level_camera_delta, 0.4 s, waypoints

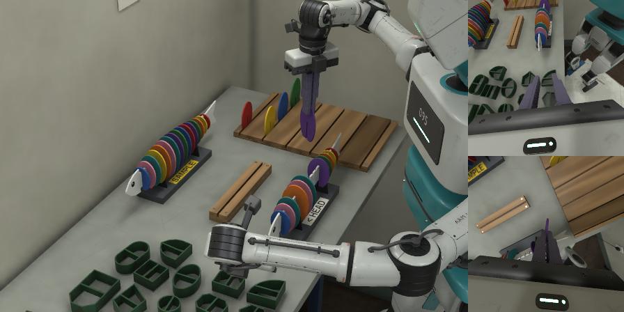R 191 950 1695, 0 100 1, 89 -1 45, 3. L 45 994 1156, 21 71 67, 95 0 -30, 30. Base. Camera 2007, 0 54 84, 100 0 0

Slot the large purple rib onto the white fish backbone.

R489480383499446500497 L500500500500500500500
